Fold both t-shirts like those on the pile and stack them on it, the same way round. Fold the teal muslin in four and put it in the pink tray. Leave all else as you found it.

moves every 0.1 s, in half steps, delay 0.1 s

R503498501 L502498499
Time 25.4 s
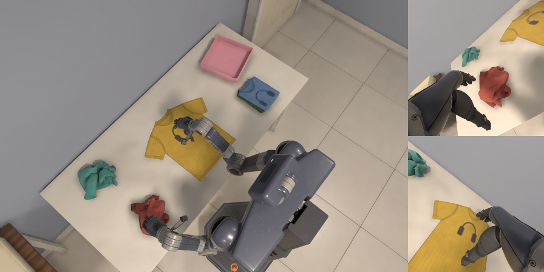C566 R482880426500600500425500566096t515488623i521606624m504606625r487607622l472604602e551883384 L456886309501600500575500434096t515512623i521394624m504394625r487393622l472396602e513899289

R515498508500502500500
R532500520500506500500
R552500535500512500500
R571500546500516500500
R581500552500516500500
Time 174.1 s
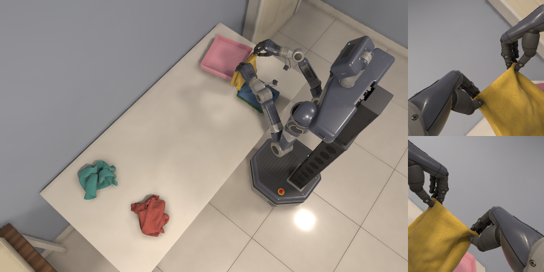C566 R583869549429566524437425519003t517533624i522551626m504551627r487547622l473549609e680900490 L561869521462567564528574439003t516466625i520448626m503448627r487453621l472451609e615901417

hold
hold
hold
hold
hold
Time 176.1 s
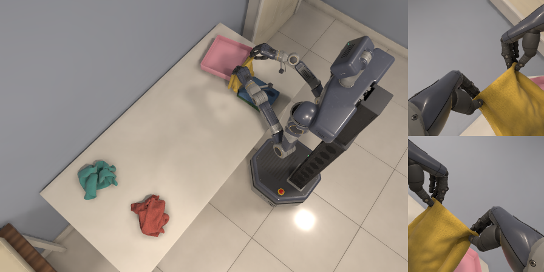C566 R580881551429566525437425519003t517533624i522551626m504551626r487547622l473549609e686901492 L559881523462567564528574439003t516466625i520448626m503448627r487453621l472451609e618901415

R529516477 L529514477
R531512476 L531510476
R533508475e569486529 L533508475
R534506475 L533508475
R532508474 L533508475
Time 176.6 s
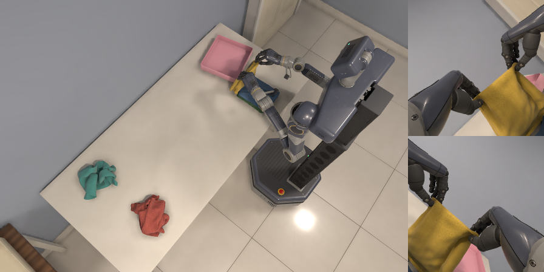C566 R588884545429566525437425519003t517533624i522551626m504551626r487547622l473549609e706898499 L567884517462567564528574439003t516466625i520448626m503448627r487453621l472451609e630899409

R533510475 L530510474
R531512476496500497500 L530512474499500498500
R529514477 L531514476497500495500
R529516477498498496500 L529516477497500495500
R529520477497498495500 L527520478496500497500
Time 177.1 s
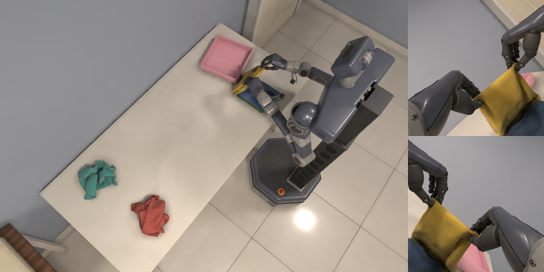C566 R596888539430567524436426520003t517533624i522551626m504551626r487547622l473549609e719894499 L575888511464568563530573438003t516466625i520448626m503448627r487453621l472451609e641895401

R527522478497500495500 L528520480496500497500
R525520479498500496500 L526520481497500495500
R521516483496500497500 L521518483
R514512489 L512512488499500498500
R506506495 L506506495
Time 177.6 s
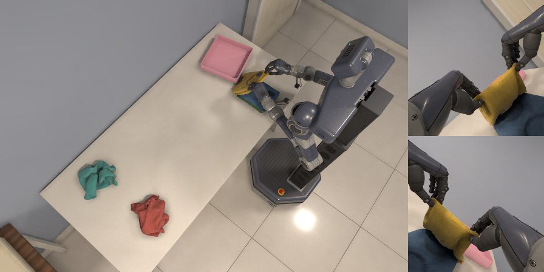C566 R603893534432570522433429522003t517533624i522551626m504551626r487547622l473549609e728889495 L581893506466571562532570437003t516466625i520448626m503448627r487453621l472451609e648891394

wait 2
L501500497
hold
R503500496
R506504495499500498500 L505504496499500498500
R511510490498500496500 L511512490
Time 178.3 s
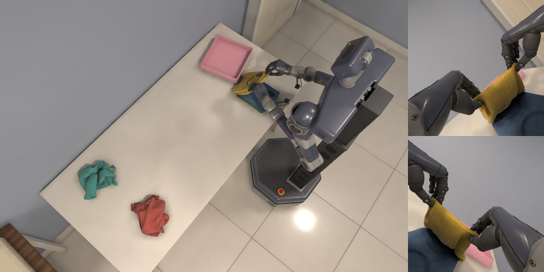C566 R603894533432570521433429522003t517533624i522551626m504551626r487547622l473549609e729888495 L582894505466571561532570436003t516466625i520448626m503448627r487453621l472451609e648890393

R517518485498500496500 L517518485496500497500
R523522482498500496500 L523524482496500495500
R523524482496500495500 L523524482497500495500
R523526482496500495500 L523526482497500495500
R521526483497500495500 L523526482496500495500
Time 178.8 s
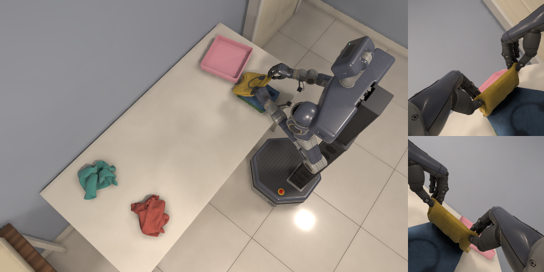C566 R608899530435573520431432524003t517533624i522551626m504550626r487547622l473549609e734885492 L587899502468574559534567434003t516466625i520448626m503448627r487453621l472451609e652886389

R521526483497500495500 L521526483496500495500
R521526483496498495500 L521526483496500495500
R521528483496498495500 L521526483496500495500
R521528483496500495500 L522526485497500495500
R522528485495500494500 L519528484497500493500
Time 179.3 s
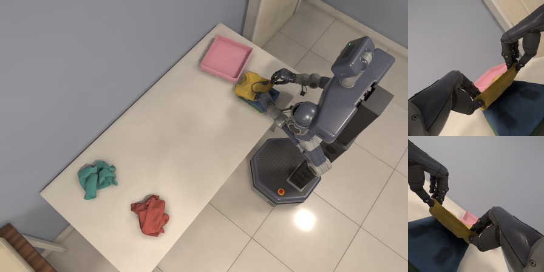C566 R614907525438577517428436526003t517533624i522551626m504550626r487547622l473549609e739880490 L593907497472578556537563432003t516466625i520448626m503448626r487453621l472451609e655882384

R519526484495500494500 L519528484495500494500
R519528484495500494500 L519528484495500494500
R520528486497500493500 L519528484495500494500
R519530484497500493500 L520530486495500494500
R517528485495500494500 L518530487495500494500
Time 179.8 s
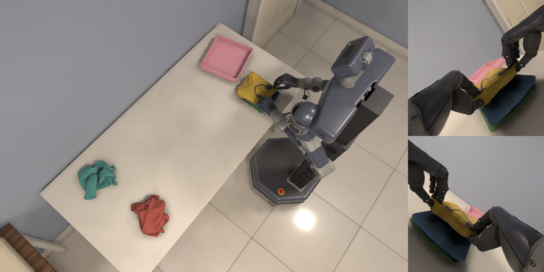C566 R620915521443581513424442529003t517533624i522551626m504550626r487547622l473549609e742876487 L598915493476581553541558429003t516466625i520448626m503448626r487453621l472451609e657878380

R518528487494500492500 L517528485494500492500
R514524489 L514522489
R510516493498500496500 L509518491498500496500
R506516495
R501512497498498496500 L502510499496500497500
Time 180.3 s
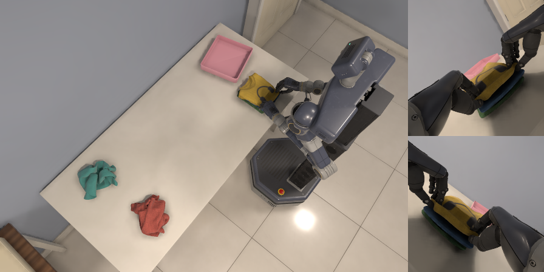C566 R624920518446584511422446531003t517533624i523551626m504550626r487547622l473549609e744873486 L602921490480584550544554428003t516466625i520447626m503448626r487453621l472451609e658876378

Rm501493497
hold
R502510499
R502508499 L502506499
R505502496497500495500 L506500495496502497500
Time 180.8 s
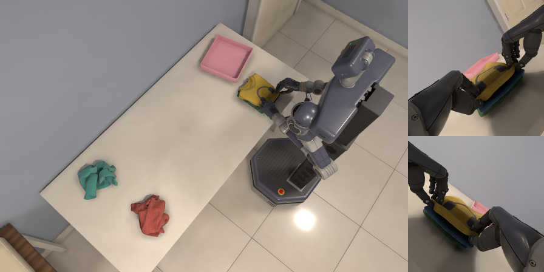C566 R624921517446584510422446531003t517533625i523551626m504550626r487547622l473549609e744873486 L602921489481585550544553428004t516466625i520448626m503448626r487453621l472451609e658876378

R510498493496500491500 L510494493495502494500
R508498494497500493500 L506496495496500495500
hold
hold
hold
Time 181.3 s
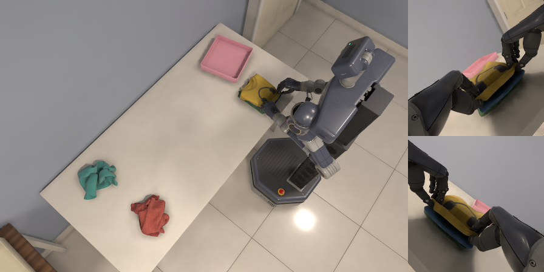C566 R625920516450586508420450533003t517533625i523551626m504550626r487547622l473549609e745872485 L604920488483586548545550426003t516466625i520448626m503448626r487453621l472451609e661874379

R500502500
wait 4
Rt500519494m500494497r500501500 L502502499i500514495m501506497l500499500
R502502499499500498500t500512496i498496498m500501498r500507500l499506501 L502500499499500498500t500489496i501506498m501499498r500494501l499494500
R502500499t499500499i499509500m500511500r500513501l498515501 L502500499t499500499i501491501m500489500r500486501l499482501
R502500499499500498500t499494500i499510499m500515500r499522502l498518500 L502500499497500499500t499507499i499487499m500486500r500483501l500482501
R502498499499500498500t499492500i499516500m500515500r500515500l500511499 L502498499497500499500t499507500i499484499m500487500r501489499l501488500
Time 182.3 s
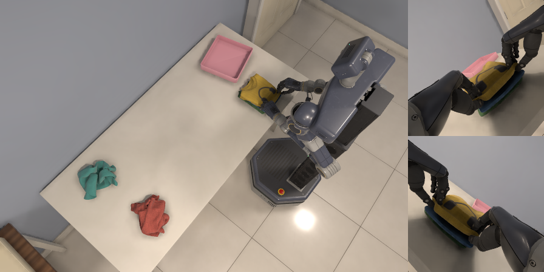C566 R626920516450586508419451533006t516534624i522554626m504554625r487553622l472555610e745872484 L604920488484586547546549426006t516467625i522448626m504444626r487447622l471444610e661874379

R501498497499500498500t499491501i499513499l501506499 L501496497499500498500t500507500i499489496m500493499r500492499l501494499
R501498497499500498500t499493500i500506499m500504499l502504500 Lt500503500i500493498m500498499l501497499
R501498497499500498500t499494501i500499500r500500499l501503500 L499498498499500498500i500498500
R502498499499500498500t499495500m500499500 L500498500i501500501
Rt500501500 L502498499499500498500t500495499i500498501r500502500l500503500
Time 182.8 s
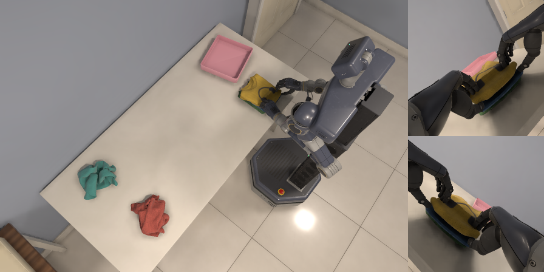C566 R626920516452587507419452533029t515524624i521569625m504568625r487568622l472569609e745872484 L605920488485587546546547425027t515474624i521431624m504432625r487432621l472430609e662873379

Rt500503500 Lt501489498i500501500m500502500
Lt501484496i500504499m500503499r500502500
R499500498 Lt501487497i500505499
Lt500495499m500502500r500502500l500501500
Lt500502501i500500501l500502500
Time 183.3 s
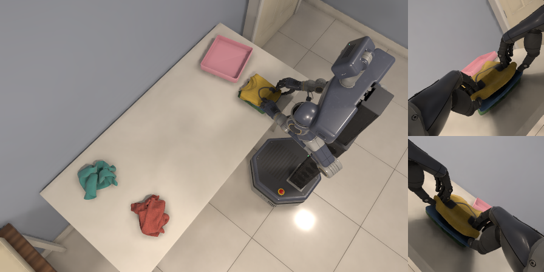C566 R626919516452587507419453533027t515526625i521567626m504567625r487568621l472570609e745872484 L605919488486588546547547425010t516460621i521434624m504435624r487435621l472433609e663873379

Lt499505502i500499501r500502500
Lr500502500l500502500
R497500499 L498500501t499504501i500499500r500502500l500502500
Lt500503501r500502500
hold
Lt500502501i500499500
hold
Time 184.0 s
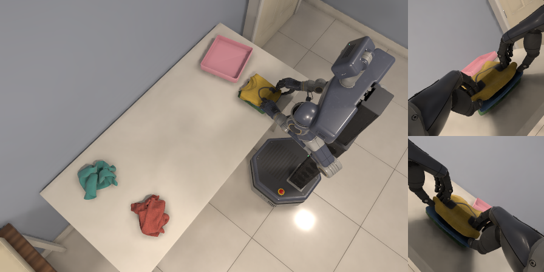C566 R626919515452587507419453533026t515526625i521567626m504567625r487568621l472570609e745872483 L605919488485588546547547425017t515467624i521433625m504436625r487439621l472437609e663873380

hold
Lt500501500e492502493
hold
Le486504489
R502492499496500497500 L500494496498500496500
R508478498494500492500 L502478490494500492500e497496493
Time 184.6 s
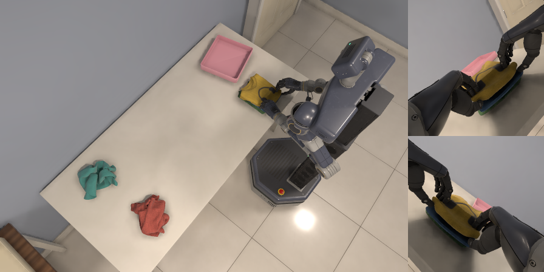C566 R626919515452588506418453534026t515526625i521567626m504567625r487568621l472570609e745872483 L605919488486588546547547425019t515468624i521433625m504436625r487439621l472437609e661873378

R513462500490500485500 L500462487489500487500e508496503
R512446506488502479500 L496446487483500484500e514506524
R502438514489502477500 L485438492479500484500t500506500m500497500r500493500l500494500
R492438524493504477500 L472436502479498488500
R480444532496504478500 L461442510479498493500
